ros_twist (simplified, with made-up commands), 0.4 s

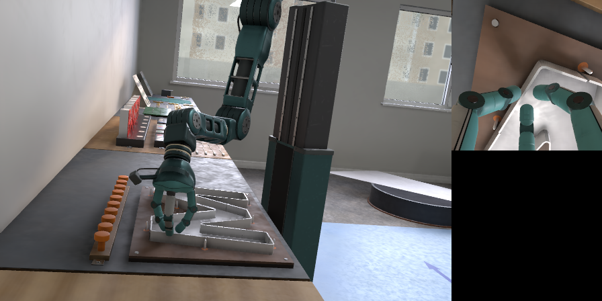R 390 304 52, -1 -1 -100, -43 -90 1, 19, tips 0 -17 152, 16 9 153, -16 9 153. Base. Camera 673 1214 422, -39 -90 -19, -92 38 11

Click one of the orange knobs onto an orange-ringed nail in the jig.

twist: {linear: {x: 0.013, y: -0.013, z: 0.017}, angular: {x: 0.00, y: 0.00, z: -0.02}}
gripper: {position: 0.025}
thumb: {thumb_x: 0.000, thumb_y: -0.015, thumb_z: 0.000}
index: {index_x: 0.011, index_y: 0.008, index_z: -0.001}
middle: {middle_x: -0.012, middle_y: 0.007, middle_z: -0.003}
cmd_vel: {linear: {x: 0.000, y: 0.000}, angular: {z: 0.000}}
